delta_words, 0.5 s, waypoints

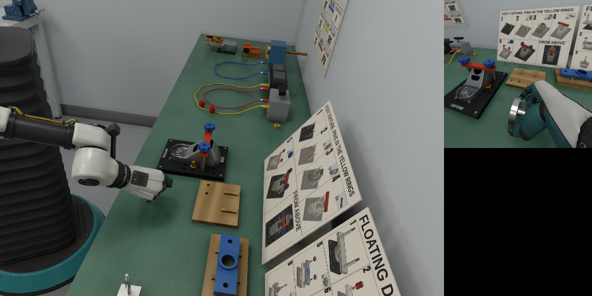R -122 630 671, 7 79 61, 99 -1 -11, 37, tips 12 12 124, 13 82 125, 6 45 63, -10 43 56, -22 41 51. Base. Camera 1511, 6 59 81, 100 -10 0

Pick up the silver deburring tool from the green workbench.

R left 4 down 25 away 20 tipaway 15 tipright 1 close 15t503537491i506463490m500500500r500500500l500500500 B500500500
